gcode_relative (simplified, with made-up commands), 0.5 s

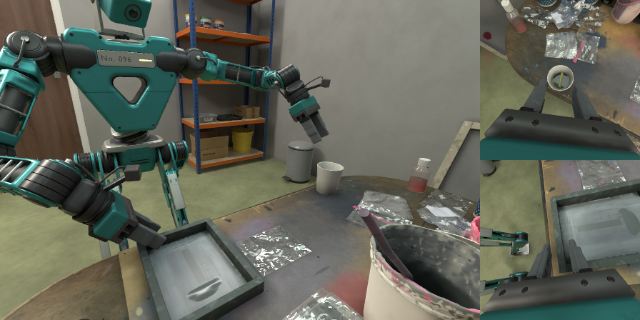R 479 -47 29, 0 67 -74, 100 0 0, 36. L 462 474 184, 49 30 -82, 32 -94 -15, 50. Camera 905 -112 344, -79 51 -34, 54 84 2

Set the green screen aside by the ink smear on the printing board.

T1 G91 G1 X-5.9 Y-22.3 Z56.1 A0.0 B0.0 C0.0 S49.6
